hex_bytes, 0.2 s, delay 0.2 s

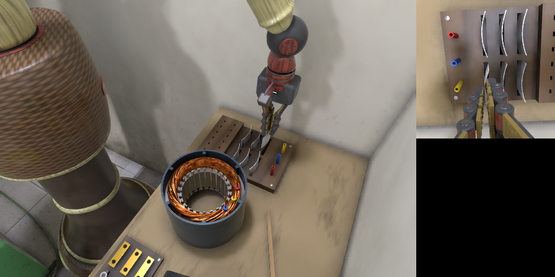R 150 579 528, 0 100 0, -86 0 50, 3. Camera 684, -3 76 65, 100 4 0

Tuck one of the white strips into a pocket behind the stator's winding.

9D182D66C802804A13FFE
